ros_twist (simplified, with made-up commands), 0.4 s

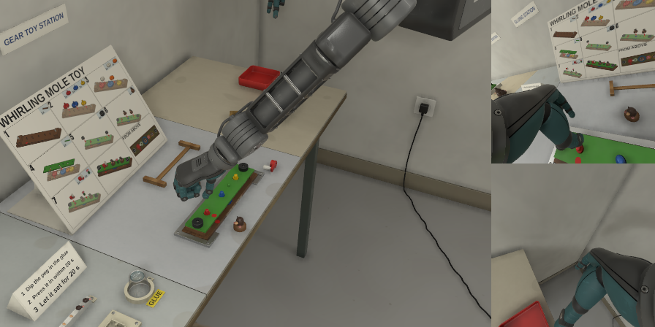R 560 25 200, -1 32 -95, 74 -64 -23, 72, tips 15 -12 123, 16 105 124, 6 44 75, -10 40 66. L 190 760 73, 15 -11 -98, -64 -76 -1, 21, tips 15 -22 125, 15 -71 125, 6 -43 74, -10 -40 66. Base. Camera -514 1403 862, 52 -61 -59, -75 -66 1

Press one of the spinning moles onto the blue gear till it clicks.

right_twist: {linear: {x: 0.000, y: 0.000, z: 0.000}, angular: {x: 0.00, y: 0.00, z: 0.00}}
right_gripper: {position: 0.072}
right_thumb: {thumb_x: 0.000, thumb_y: 0.000, thumb_z: 0.000}
right_index: {index_x: 0.000, index_y: 0.000, index_z: 0.000}
right_middle: {middle_x: 0.000, middle_y: 0.000, middle_z: 0.000}
right_ring: {ring_x: 0.000, ring_y: 0.000, ring_z: 0.000}
left_twist: {linear: {x: 0.091, y: -0.082, z: 0.004}, angular: {x: -0.36, y: -0.46, z: 0.10}}
left_gripper: {position: 0.006}
left_thumb: {thumb_x: 0.001, thumb_y: -0.013, thumb_z: -0.002}
left_index: {index_x: 0.003, index_y: 0.017, index_z: -0.002}
left_middle: {middle_x: 0.000, middle_y: 0.000, middle_z: 0.000}
left_ring: {ring_x: 0.000, ring_y: 0.000, ring_z: 0.000}
cmd_vel: {linear: {x: 0.000, y: 0.000}, angular: {z: 0.000}}
